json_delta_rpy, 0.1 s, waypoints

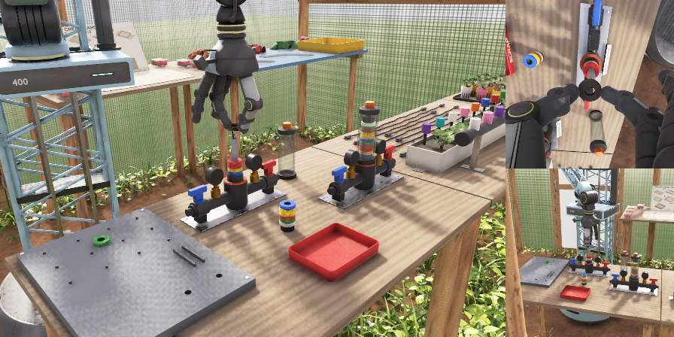R 590 357 197, 0 0 -100, -95 -33 0, 28, tips 0 -27 175, 30 98 175, 0 25 178, -30 99 175. Camera 1447 -19 459, -83 41 -37, 45 89 -2

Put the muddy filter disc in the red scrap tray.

{"arm": {"position": {"x": 107.3, "y": 35.9, "z": 20.0}, "rotation": {"roll": -0.2, "pitch": 0.0, "yaw": -31.4}, "grip": 0.09, "thumb": {"thumb_x": 0.0, "thumb_y": 6.5, "thumb_z": -1.9}, "index": {"index_x": 0.0, "index_y": -3.4, "index_z": 2.0}, "middle": {"middle_x": 0.0, "middle_y": -8.7, "middle_z": -3.1}, "ring": {"ring_x": 0.0, "ring_y": -2.4, "ring_z": 1.2}}}
